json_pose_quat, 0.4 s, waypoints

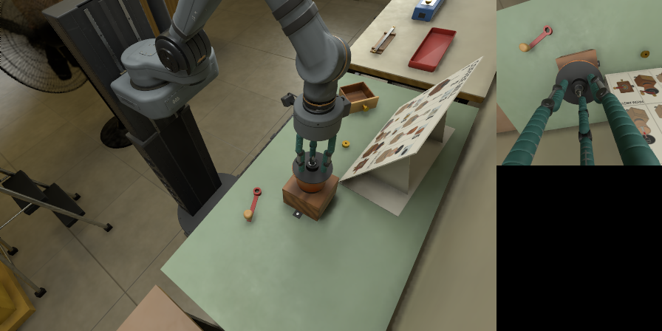R 566 49 187, -1 -1 -100, -50 87 0, 49. Base. Camera 754 -335 759, -46 40 -80, 78 61 -15
{"arm": {"position": [0.566, 0.049, 0.187], "rotation": [0.006, 0.259, -0.966, 0.002], "gripper": 0.049}, "base": [0.000, 0.000, 0.000]}

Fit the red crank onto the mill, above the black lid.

{"arm": {"position": [0.545, 0.038, 0.244], "rotation": [0.005, 0.335, -0.942, 0.003], "gripper": 0.065}}
